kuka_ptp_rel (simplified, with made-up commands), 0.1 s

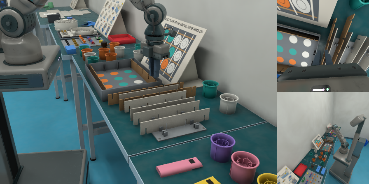R joints 12 41 -7 96 7 44 -57, 581 -156 857, 0 0 -100, 57 -82 0, 13. Torso joints 493. Base. Camera 423 -1113 1236, 9 90 -43, 99 -10 -1

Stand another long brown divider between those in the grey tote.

PTP_REL {A1 0.49, A2 0.55, A3 -0.87, A4 -1.05, A5 1.04, A6 0.76, A7 2.55}
